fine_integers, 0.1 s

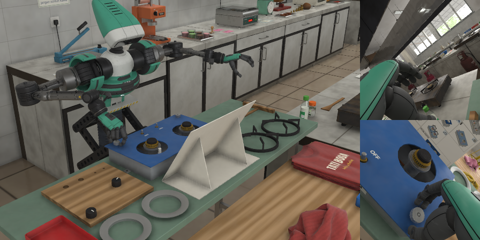R 454 -363 90, 0 -1 -100, 96 27 -1, 38, tips 15 20 125, 24 73 126, 6 74 125, -10 40 66, -22 39 60. L 545 514 226, 64 31 -71, -63 -33 -71, 73, tips 15 -3 125, 21 -91 126, 4 -91 125, -12 -91 122, -27 -91 108. Base. Camera 1688 -1382 872, -60 70 -40, 76 65 0
45433,-36342,9046,18978,24974,-215,3843,1465,2008,12459,2387,7337,12556,647,7365,12506,-972,3982,6600,-2171,3900,5974,54455,51425,22594,-20672,12646,-5383,7330,1493,-289,12451,2129,-9128,12590,431,-9110,12549,-1241,-9140,12155,-2705,-9128,10844,0,0,0

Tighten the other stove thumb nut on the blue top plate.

45564,-36472,9067,12777,28723,-140,3855,1477,2089,12459,2385,7341,12554,643,7407,12506,-973,3983,6612,-2155,3901,5981,54474,51427,22579,-20674,12645,-5375,7323,1488,-312,12454,2130,-9111,12592,435,-9099,12551,-1254,-9103,12156,-2729,-9319,10746,0,-7,-2
